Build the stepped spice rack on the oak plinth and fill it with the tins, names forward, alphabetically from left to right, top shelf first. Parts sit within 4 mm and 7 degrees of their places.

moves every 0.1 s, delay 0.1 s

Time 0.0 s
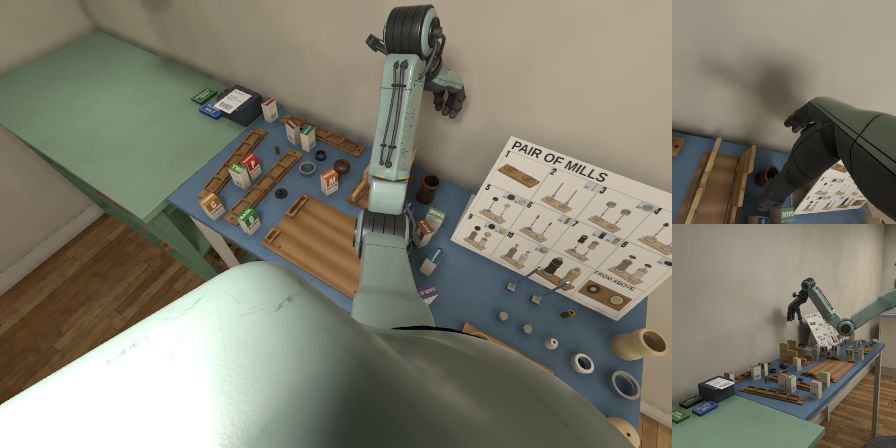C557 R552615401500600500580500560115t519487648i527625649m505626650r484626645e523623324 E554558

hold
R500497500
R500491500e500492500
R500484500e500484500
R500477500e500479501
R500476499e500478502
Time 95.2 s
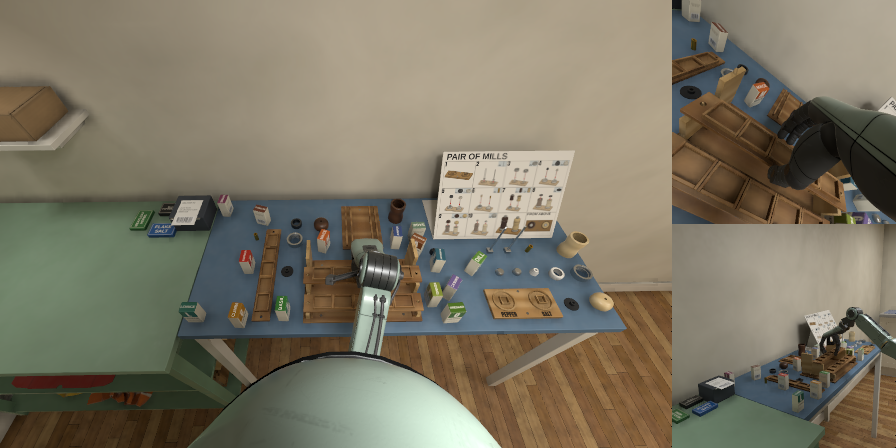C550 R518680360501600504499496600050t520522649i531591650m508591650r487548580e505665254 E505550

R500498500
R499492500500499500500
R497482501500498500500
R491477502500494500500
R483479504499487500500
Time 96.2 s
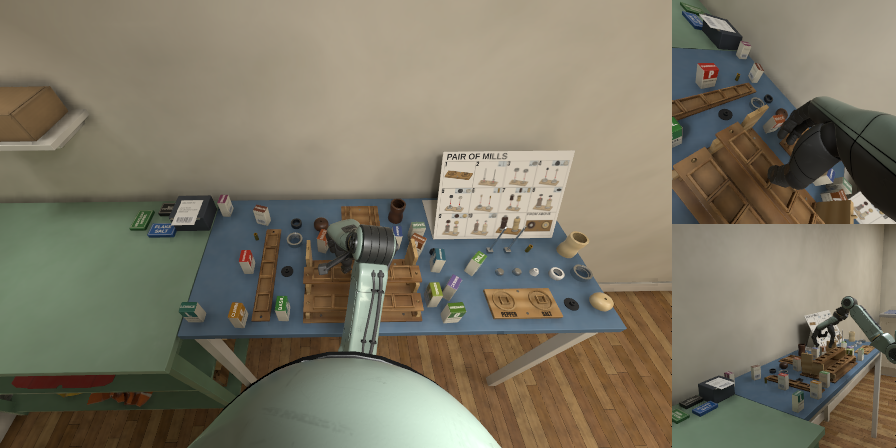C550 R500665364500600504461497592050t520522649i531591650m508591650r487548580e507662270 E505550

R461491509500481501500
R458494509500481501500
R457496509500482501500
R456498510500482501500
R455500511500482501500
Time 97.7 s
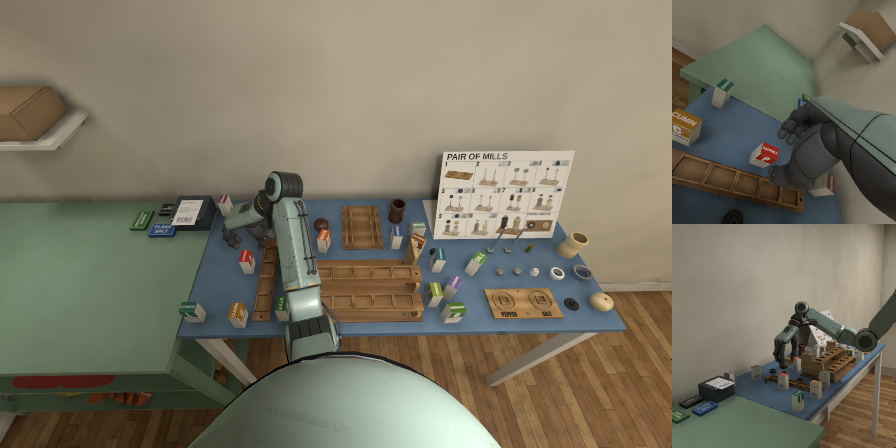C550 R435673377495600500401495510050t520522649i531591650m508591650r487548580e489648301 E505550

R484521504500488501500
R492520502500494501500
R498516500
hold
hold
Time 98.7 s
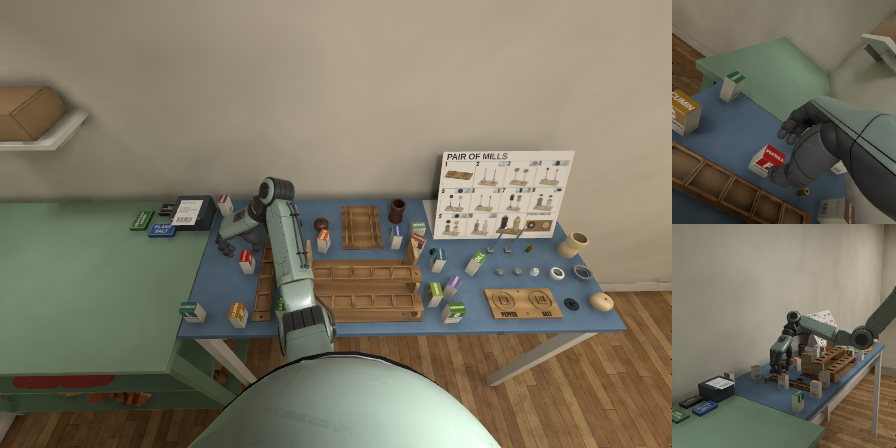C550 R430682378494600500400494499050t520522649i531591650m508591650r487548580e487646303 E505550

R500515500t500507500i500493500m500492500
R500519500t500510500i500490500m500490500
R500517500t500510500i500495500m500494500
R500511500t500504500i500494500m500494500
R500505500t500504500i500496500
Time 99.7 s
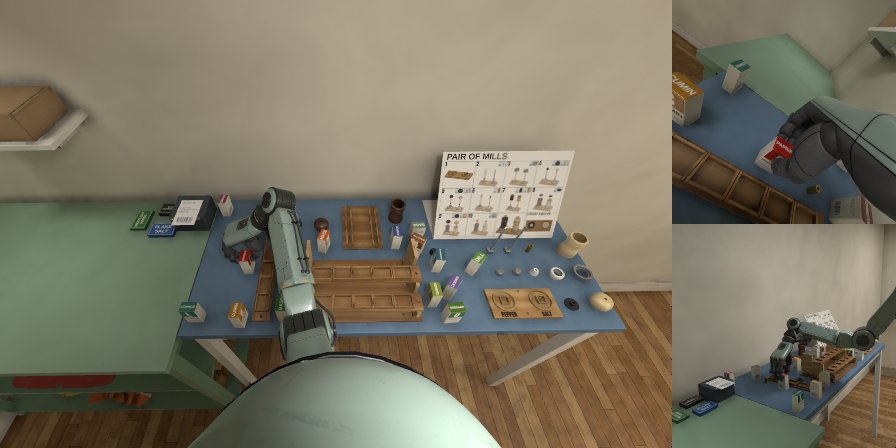C550 R430691378494600500400494499025t520535648i531579650m508579649r487548576e487647302 E505550

Rr500500497
Rt501517495m500491497r500500497
R500497500t501515496i499492498m499492497r500501497
R499489499500502500500t501514496i499493498m499493497r500501497
R496482498500506500500t501513497m500494498r500501497
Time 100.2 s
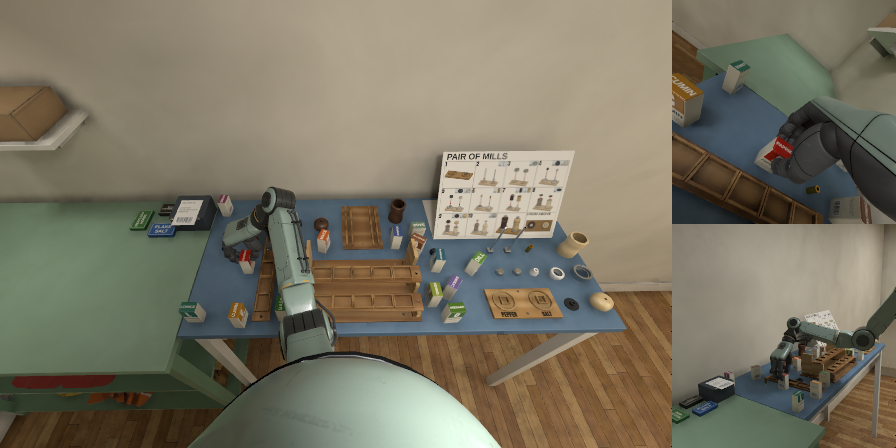C550 R430689378495600500400495500025t520534648i531578650m508578650r487549571e487647302 E505550

R492479496500511500500t501512497i499494499m500494498r500501497
R488480494500515500500
R485483493500517500500r500501498
R483487492500518501500t501512497r500502499
R482493491500518500500t501511497m500495498
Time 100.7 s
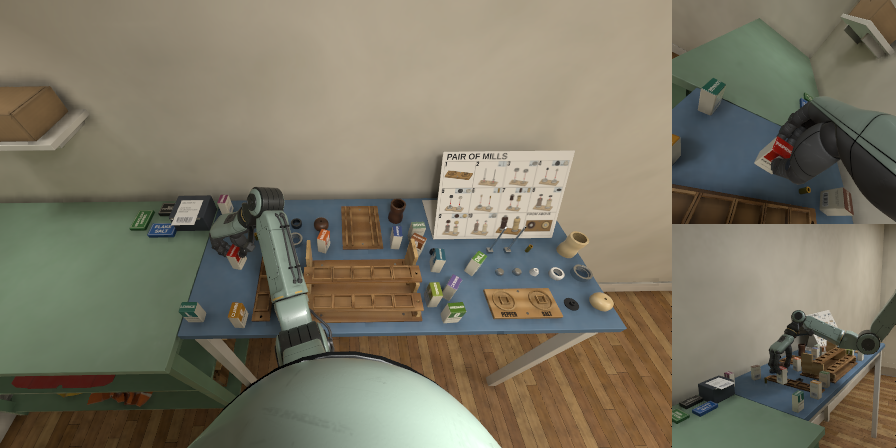C550 R424679376495600501403494525025t520534648i530578650m508578650r487551568e486650296 E505550

R482499490500517500500i500495498
R483505490500517500500t501510498
R484510491500518500500
R486514492501517500500t501513497i499494499m499494498
R490517493501516500500t501515496
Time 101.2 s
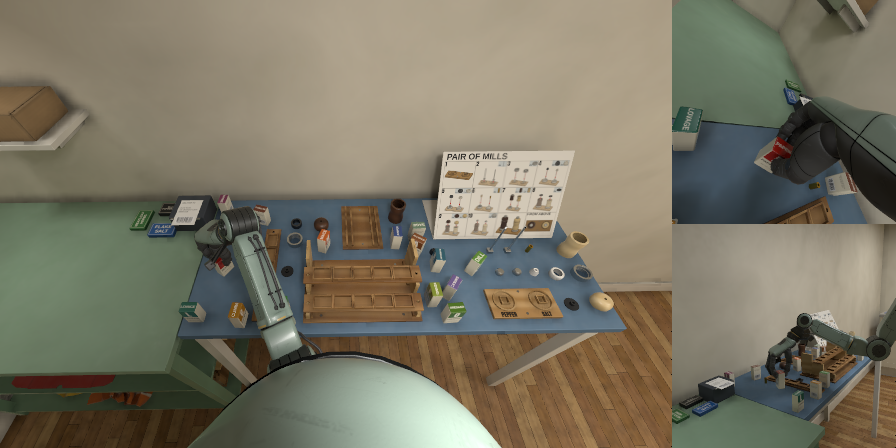C550 R414682370496600503419495559026t520534649i531578649m508578649r487552568e483656284 E505550

R494519494500512500500i499493499m499493498
R496518497500507500500
R498514499500504500500t501513497m500494498
R500507500500501500500
R500502500t501511497i499494498m500495498
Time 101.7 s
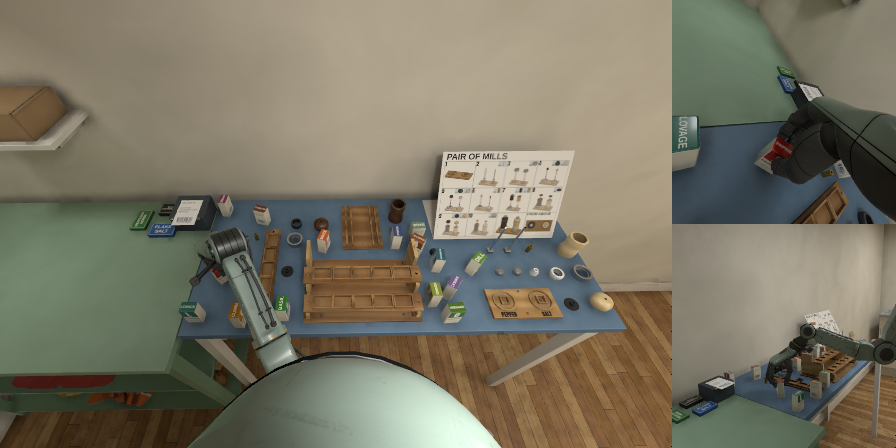C550 R412691369496600503428495569025t520534649i531578650m508578650r487552568e483658279 E505550

Rt501510498i499495499
Rt501509498m500496499
hold
Rt501507498i500496499m500497499
Rt500502500i500499500m500499500
Rt500499500i500501500m500500499
Rm500501500
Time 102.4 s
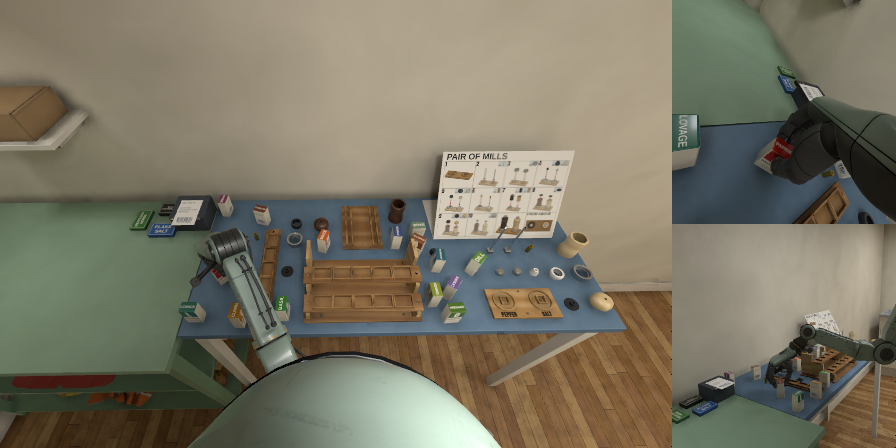C550 R412691369496600503428495569028t519532649i531579650m508579650r487552568e483658279 E505550

Ri500501500
Rt500499500i500501500m500501500
Rt500497500i500503500m500503500
Rt500493500i500507500m500507500r500498503
Rt500493500i500508500m500508500r500497507
Rm500505500r500497508
Rr500498507
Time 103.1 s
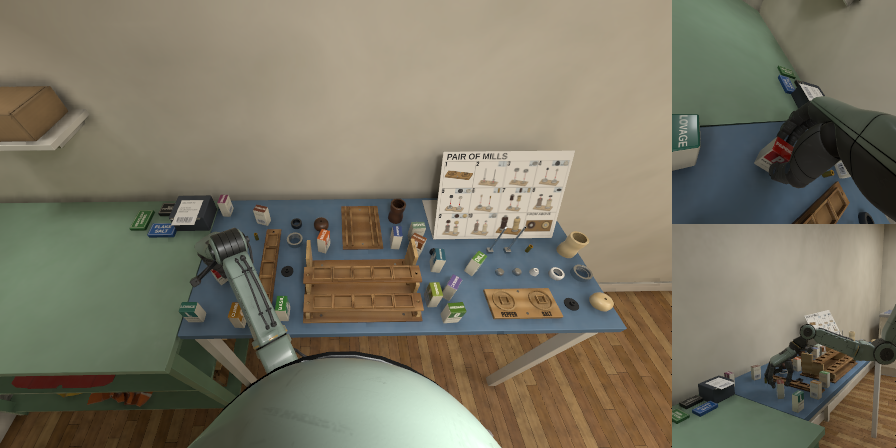C550 R412691369496600503427495569043t519525649i531587650m508587650r487549572e483658279 E505550

Rr500499505
hold
Rr500500502
hold
R500499500
hold
R500499500
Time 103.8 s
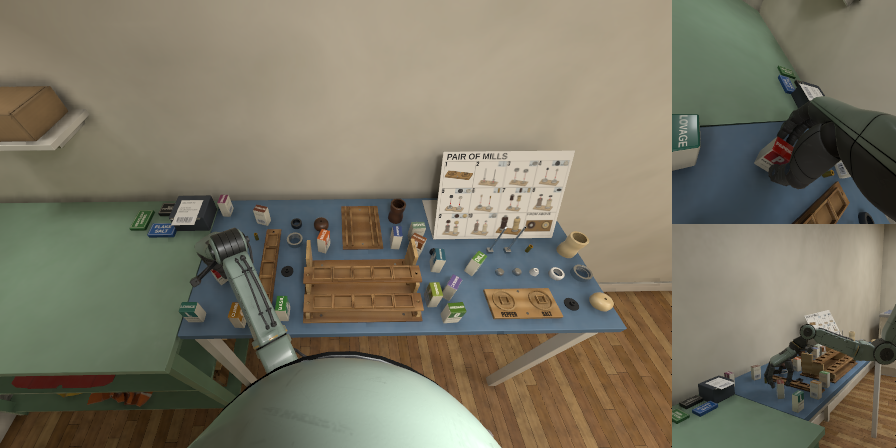C550 R412690369496600503427495569045t519524649i531589650m508588650r487548579e483658279 E505550

R500496500
R500485500
R501474500500499500500
R506472501500494500500
R512476503500488499500
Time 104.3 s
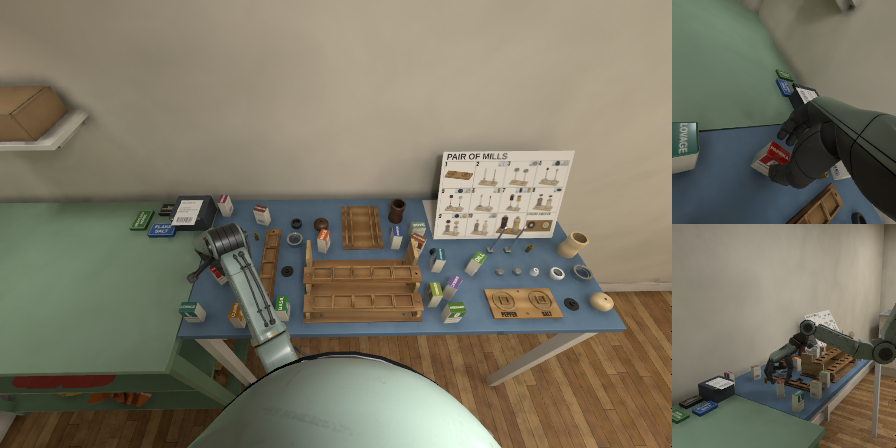C550 R412684369496600504427495568045t519524649i531589650m508588650r487548579e482657280 E505550

R519482505499484499500
R524486506499483500500
R528492507499482500500
R531498508499482499500
R533505509499482499500
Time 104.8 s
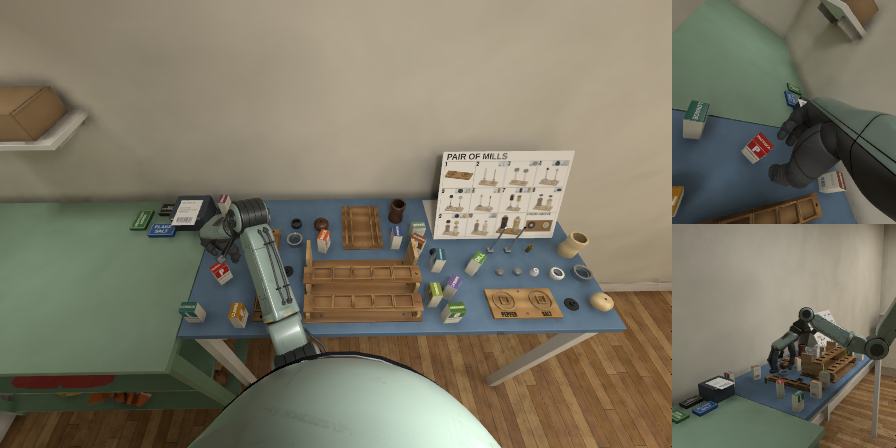C550 R425675372496600502409495541045t519524649i531589650m508588650r487548579e486653290 E505550

R533511510499482500500
R531516510500483500500
R529521509500483499500
R524523507500484499500
R518524505499486500500
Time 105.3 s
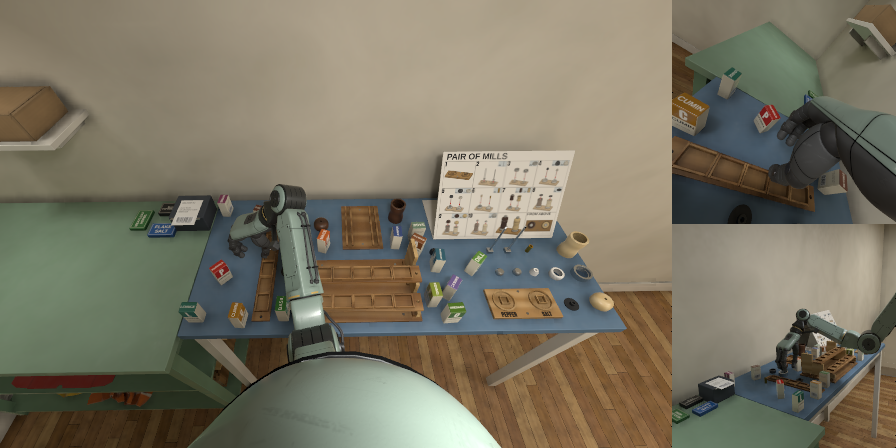C550 R442683377496600501400496508045t519524649i531589650m508588650r487548579e492650299 E505550

R510523503500491500500
R504519502
R500510500
R499503499500500499500
hold
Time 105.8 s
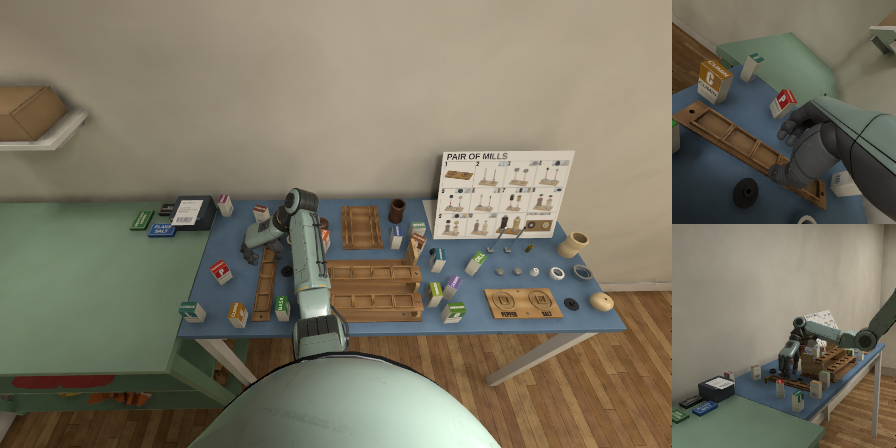C550 R446692378496600500400496497045t519524649i531589650m508588650r487548579e493649300 E505550

hold
hold
hold
hold
R501507500
R501515500
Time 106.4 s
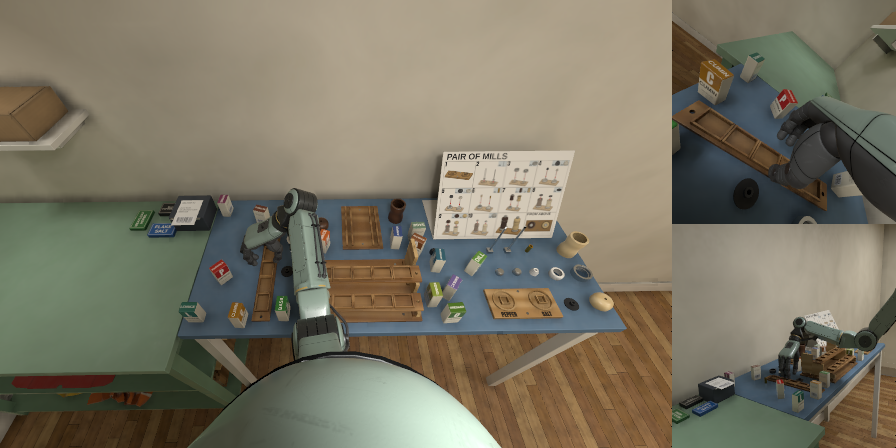C550 R445693378497600500400497497045t519524649i531589650m508588650r487548579e493649300 E505550

R500517500
R500515500
R500512500
R500508500
R500505500
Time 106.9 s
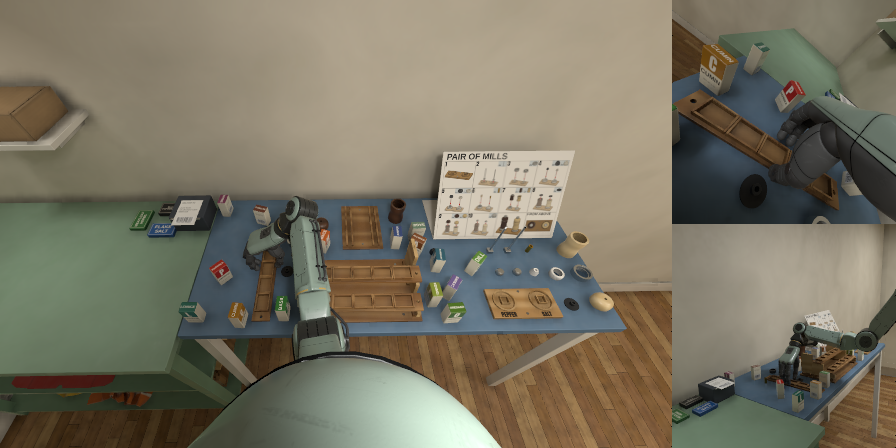C550 R446701378497600500400497497045t519524649i531589650m508588650r487548579e493649300 E505550

R500504500
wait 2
Rt501506499i500496499m500497499
Rt501508499i500495499r500500499
Rr500501498
Rr500501497
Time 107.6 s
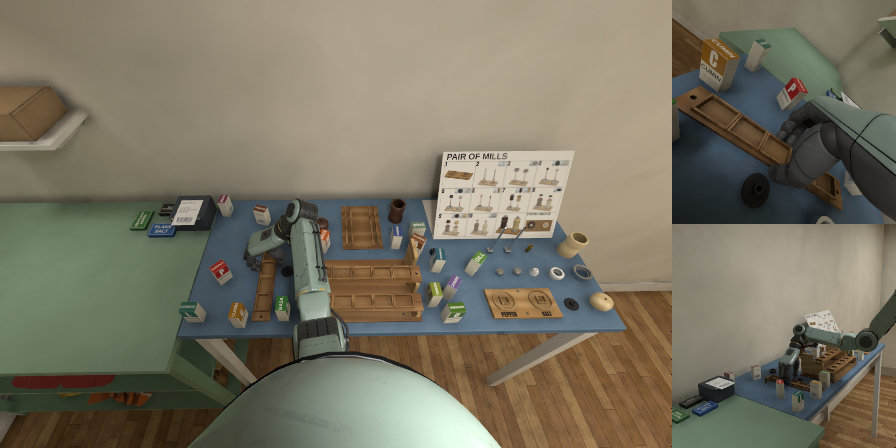C550 R446702378497600500400497497043t519525648i531587650m508587649r487548579e493649300 E505550

hold
R500501500
hold
R499500500t500505499i500497500m500497500
Rt500506499i499496500r500500499
R500500500t500507499m500496499
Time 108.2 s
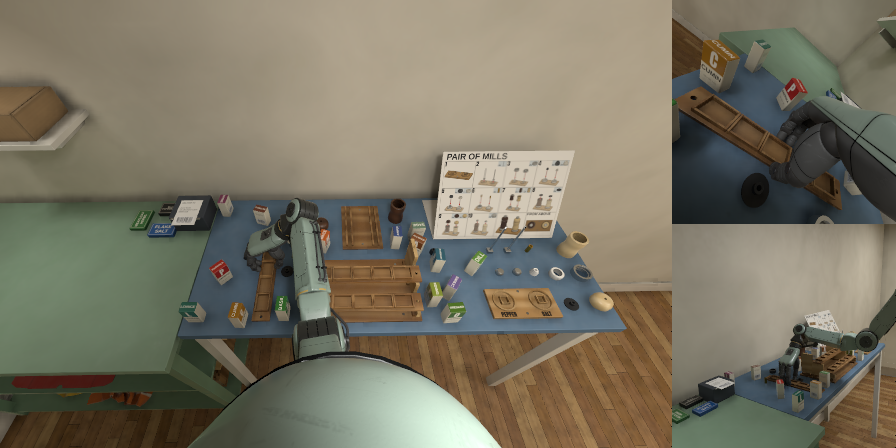C550 R446702378497600500400497497038t520528648i531585650m508586649r487549576e493649300 E505550

R500499500t501509499i499495499m500495499r500500499
R500499500t501510499r500500499
R500498500t501511498i500494499m499494499
R500497500t501512498i500493499m499493498r500500499
R500495500t501514497m499492498r500500499
R500487500t501515497i499492499m500491498r500500498
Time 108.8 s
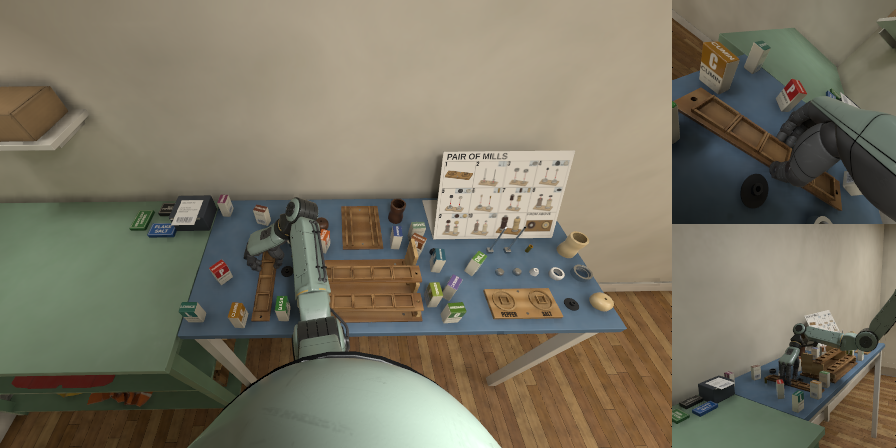C550 R446701378497600500400497497037t520529649i531584650m508585650r487549575e493649300 E505550

R500477500t501516496i499492498m500491497
R501465500500501500500t501517496i499491498m500490497
R504456500500502500500t502518496r500501499
R510455499500507500500t502519495m500489496
R516460499499513500500t502520495i499490497
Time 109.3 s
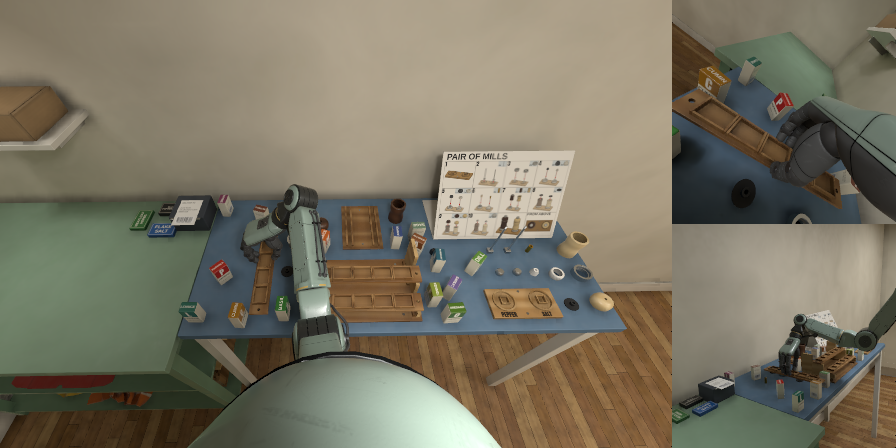C550 R447683378497600501400497500036t519529649i531583650m508585650r487550572e494649300 E505550

R521467498499516500500t503521495m499488496r500500499
R524473498499517500500t503522494
R527477499500518500500
R529479499500518500500t503524493i499488497m500487495r500500499
R531481498499517500500
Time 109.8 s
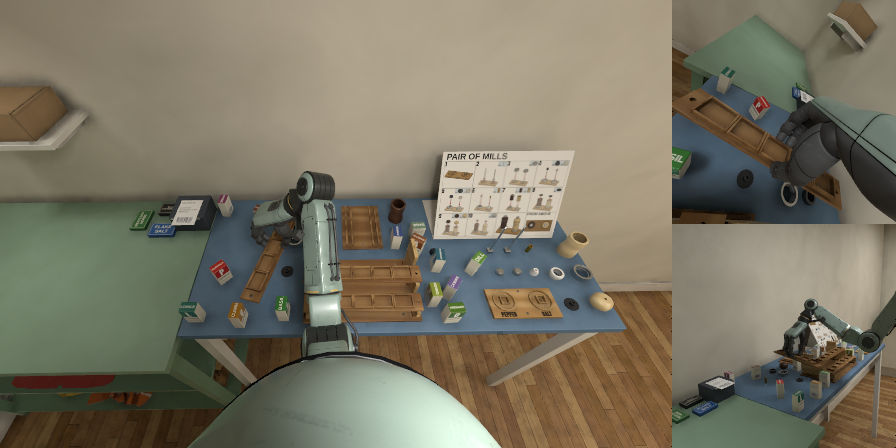C550 R460667377497600502405496532036t519529648i531583650m508585650r487550571e499652296 E505550

R533482498499517500500t503526493i498487497m500485495r500501499
R536484498500517500500
R537485499500517499500t503527492i498486496m499484494r500501499
R537487499500517499500t503528492
R537489499500518499500t504529491i499485496m499483493r500500499
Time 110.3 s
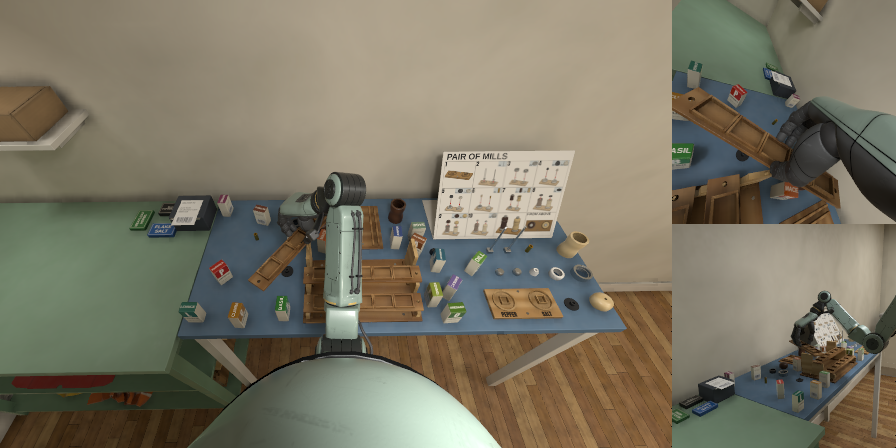C550 R479657377497600503421496561036t519529648i531583650m509585650r487551570e506654292 E505550

R536491499499518500500t504530490
R536493499499517500500t504531490i498485496m499482493r500500499
R535495500500517499500t504532490i498484496
R534496500500517499500
R532498500500517499500r499501499
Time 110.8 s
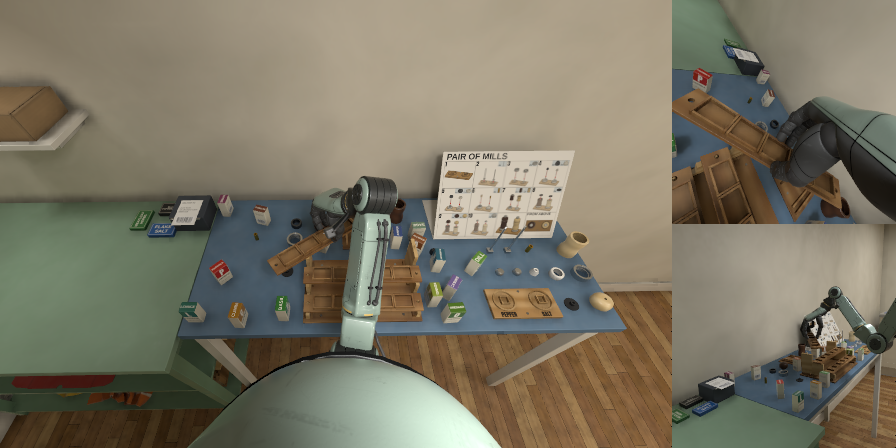C550 R500654376498600503447496584035t519530648i531583650m508585650r487551569e511655289 E505550

R529499500500517499500t504531490i498485496
R527502499500518500500t504530491m499483493
R525504499500518500500t504529491i498486496r500500499
R521506500500517499500
R518509500500516499500
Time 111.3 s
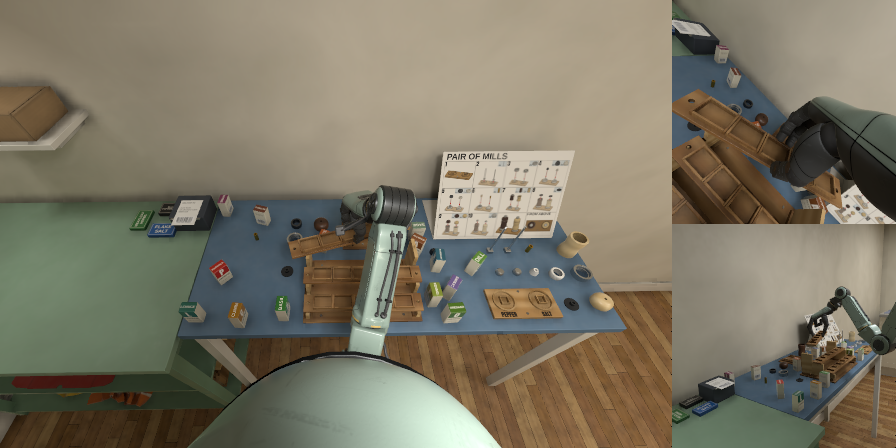C550 R515654376498600504478496598035t519529648i531583650m508585650r486552568e513657285 E505550

R514513500500514499500t504528492m499484494
R511516500500510499500
R506518500500505499500
R501516501500502500500
R499509500
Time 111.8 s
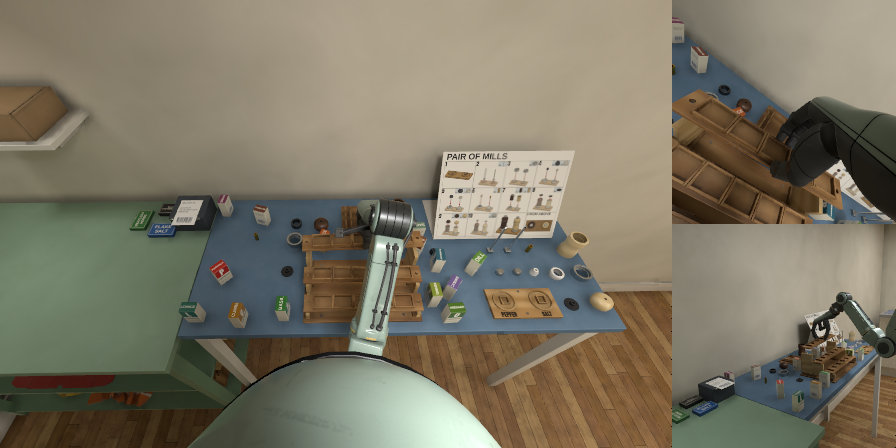C550 R521663377500600503497497600035t519529648i531583650m508585650r486552567e511660278 E505550

hold
R500499500
hold
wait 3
R501501500
R501503500500501501500
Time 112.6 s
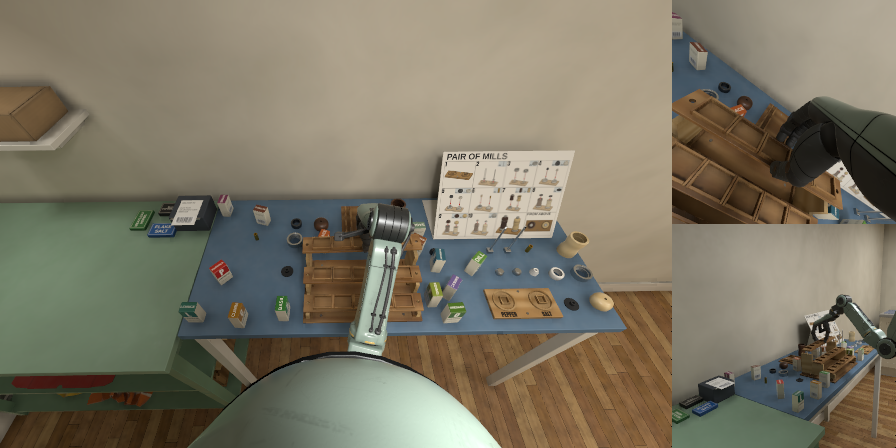C550 R521664377500600503497497600035t519529648i531583650m508585650r486552567e511660278 E505550

R501504500
R500504500
R500503499
R500503499
R500503500
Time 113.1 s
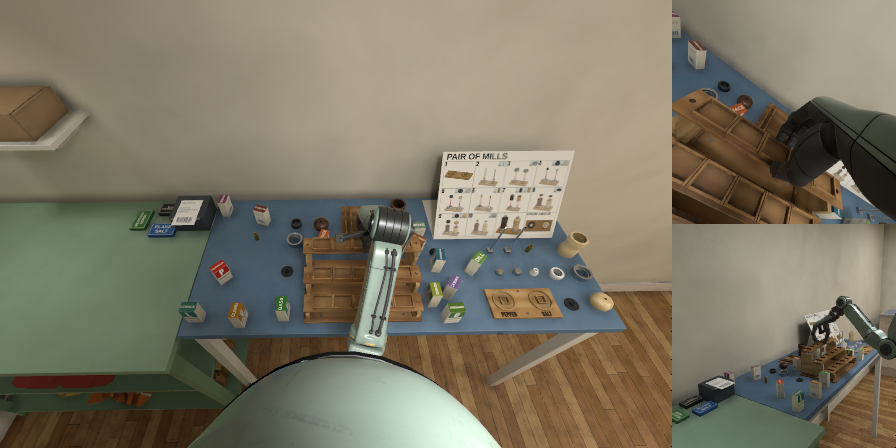C550 R521666377499600503498497600035t519529648i531583650m508585650r486552567e511660277 E505550

R500504500
R500504500
R500504500
R500504500
R500503500
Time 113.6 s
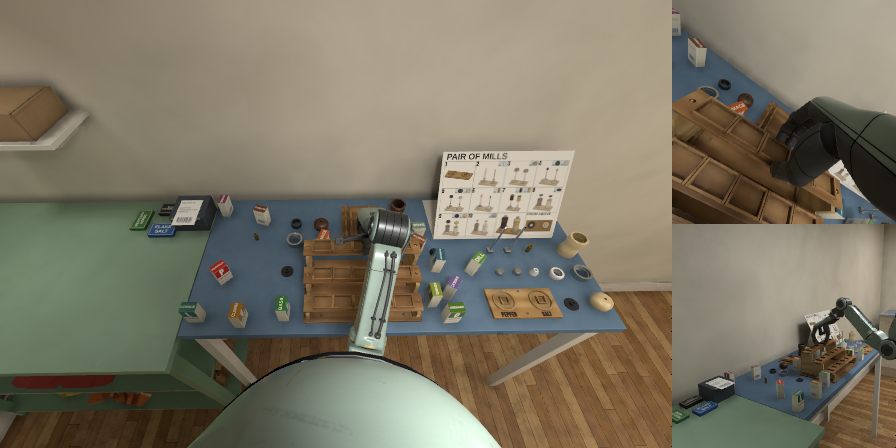C550 R522669377499600503498497600035t519529648i531583650m508585650r486552567e510661275 E505550

hold
R500501500
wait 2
Rt502515497i499493499m500491497
Rt500499500i500499500m500499500
Ri500501500m500501500
hold
Rt500500499i500501500m500502500
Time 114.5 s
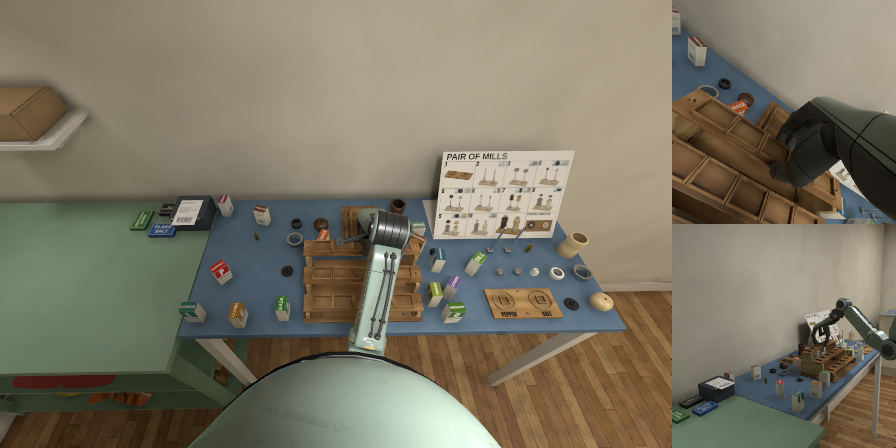C550 R522669377499600503498497600039t519527648i531585650m508586650r486552567e510661275 E505550

Rt500499500i500501500m500502500
Rt500495500i500505500m500505500r500500501
Rt500491501i500509500m500508500r500498505
Rt501487500i500511499m500509499r500499506
Rt501492500i500506500m500506500r500499506
Rt500497500m500502500r500499506
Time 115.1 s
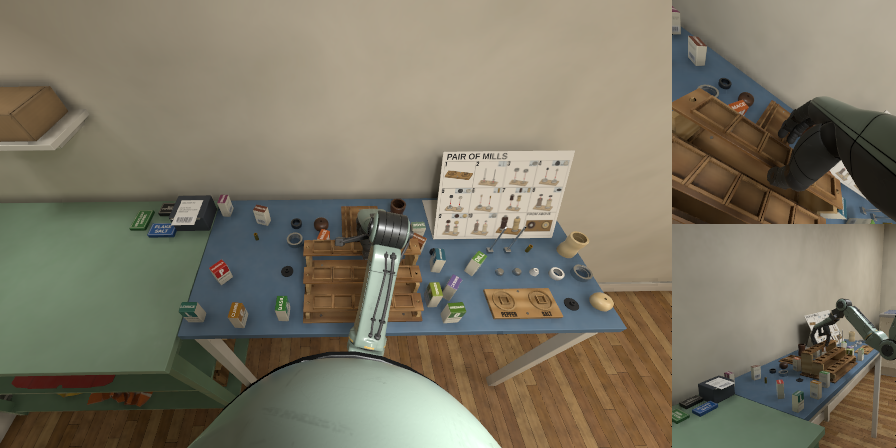C550 R522670377499600503498497600061t520515649i531596650m508596650r486550573e510661275 E505550

Rt500501500r501499505
Rr501498505
hold
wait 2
R500499500
hold
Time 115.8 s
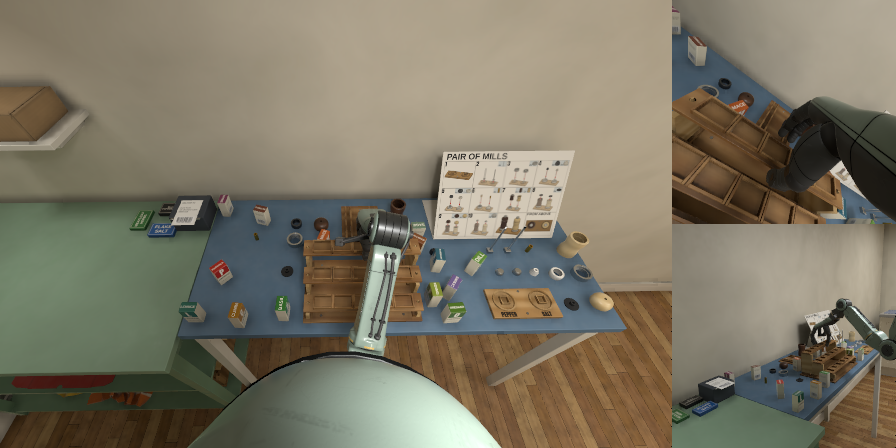C550 R522669377499600503498497600061t520516649i531596650m508596650r487548580e510661275 E505550

R500499500
R500498500
R500490500
R500477499
R500466499
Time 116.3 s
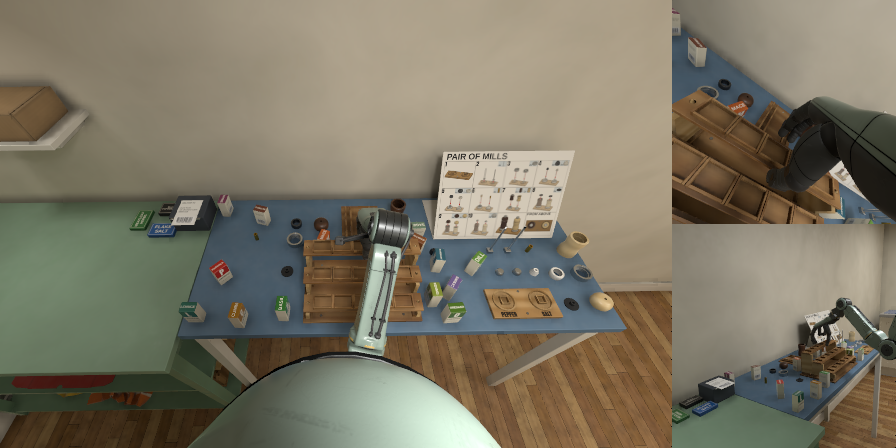C550 R522666377499600503498497600061t520516649i531596650m508596650r487548580e511660278 E505550

R500458500
R500460501
R500470501
R500483500
R500493499
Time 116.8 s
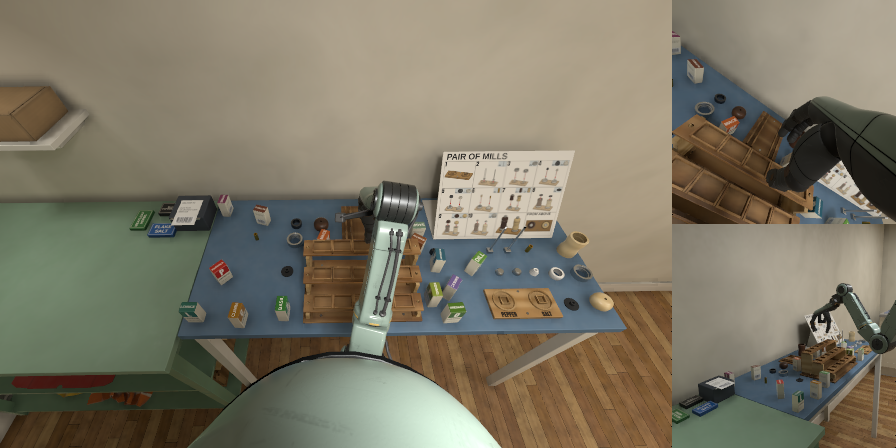C550 R522647377499600504498496600061t520516649i531596650m508596650r487548580e514655289 E505550

hold
hold
hold
Rt500499500i500502500m500499500
Rt500493501i498509501m499487494
Rt500483501i494517501m498466475
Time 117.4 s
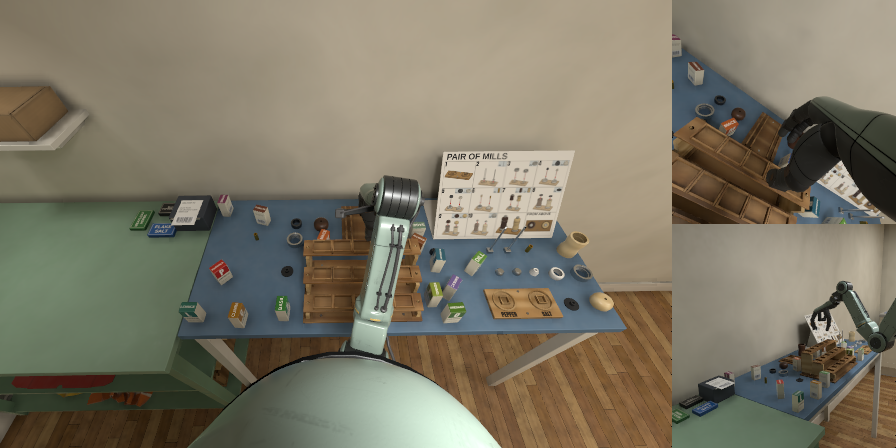C550 R522646377499600503498497600062t520515649i530599651m508592649r487548580e514655290 E505550

Rt500479500i493524499m499460453
Rt500479498i493516498m501473450
Rt500486498i494511497m501490471
Rm501498490
Rm500500495
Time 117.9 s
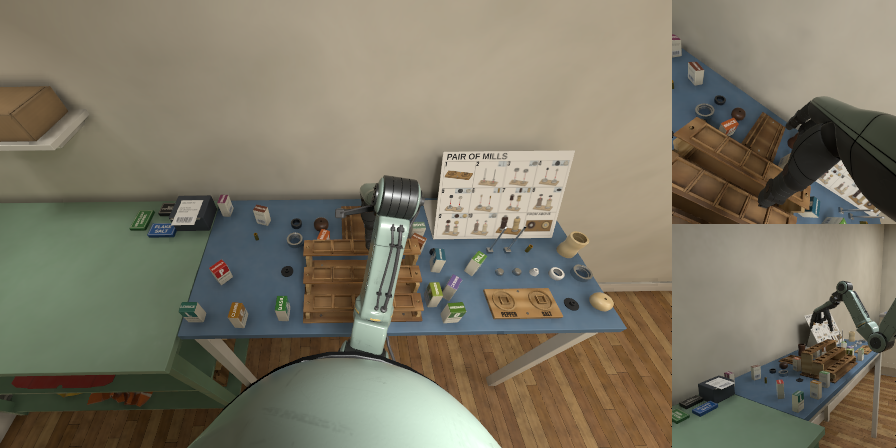C550 R522646377499600503498497600082t519487648i520624649m507552594r487548580e514655290 E505550

hold
hold
R500491506500501501500t500503501i500497501
R501484514500502502500t500507501i500494501
R504484530501504505500t500510501i500491501
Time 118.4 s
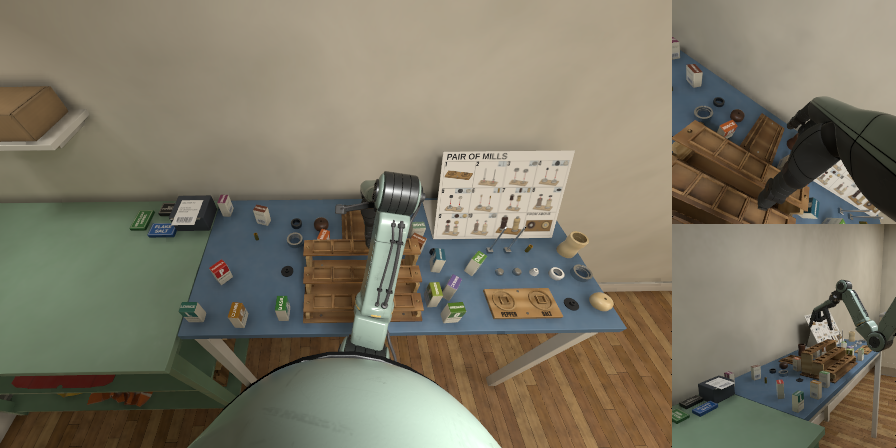C550 R522643380497600503500497600078t520490648i520622649m507553590r487548580e515652294 E505550

R508488545502506508500t500510500i500490500
R512491552502508508500t500510500i500490500
R516493552502509508500t500510500i500490500
R521493549503510508500t500511500i500490500
R527493545504510509500t500511500i500489500
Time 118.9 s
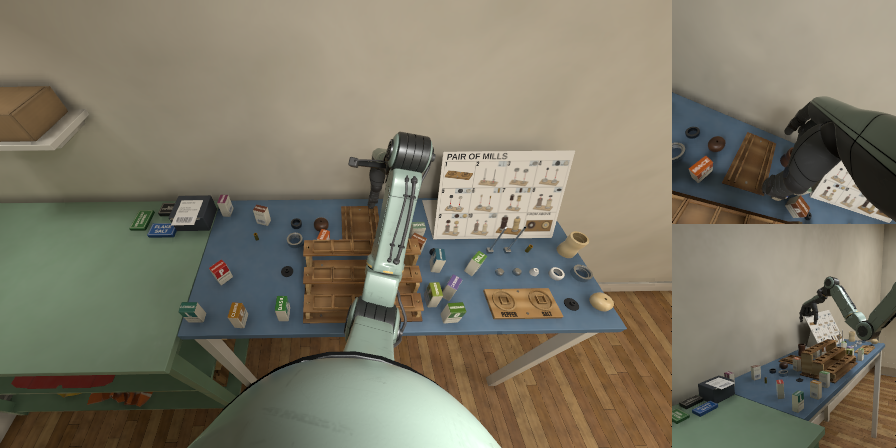C550 R528637406483598507515496599053t520507649i520605650m507552590r487548580e521640310 E505550

R538494534505511509500t500511500i500489500
R548495521505513510500t500510500i500489500
R552497502505513510500t500508500i500495500
R552501484505512508500t500502500i500496500
R548505472504511507500t500502500
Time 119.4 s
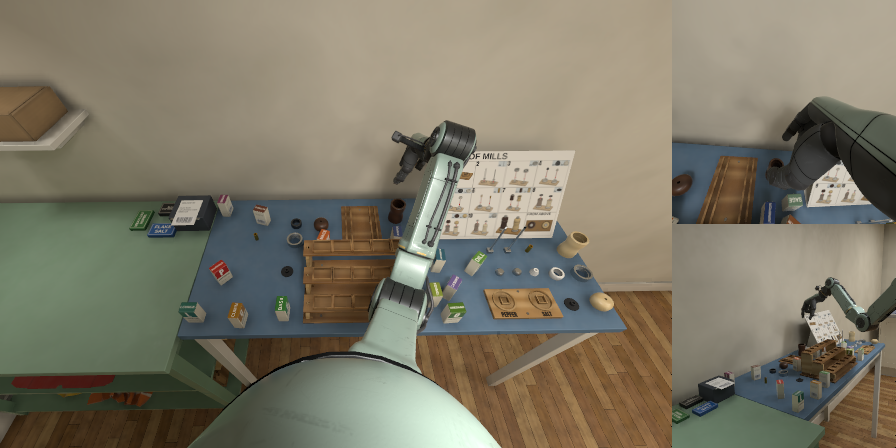C550 R549635415469593518535494593034t520520649i520593650m507552590r487548580e531635313 E505550

R542510466503511507500t500505499i500493499m501500499r500501499
R537515463503510507500t499500500i499500500r500501500
R533522462503509506500t500502500i500498500
R527532467502508504500t500499501i500502501r500500501
R519541474501506503500m500500501
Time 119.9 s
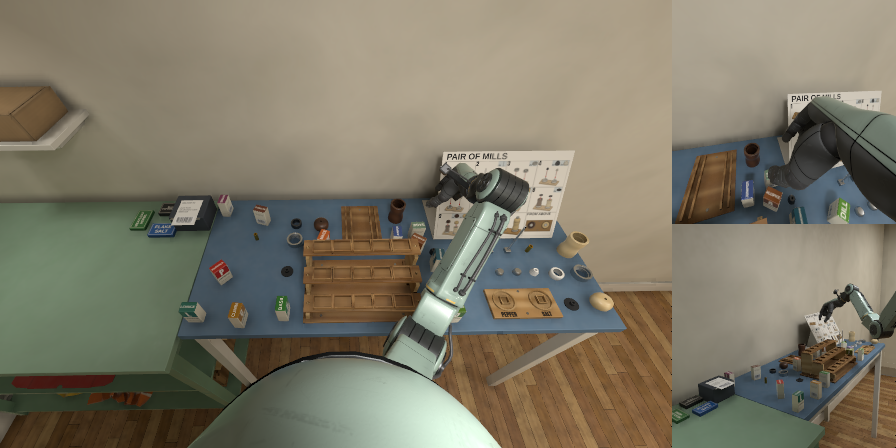C550 R572646396462587531554494584030t519522649i520589650m508552589r487549580e538647293 E505550

R509548486501503502500t500499500
R503553495
R500555500
R499552501
R499542500
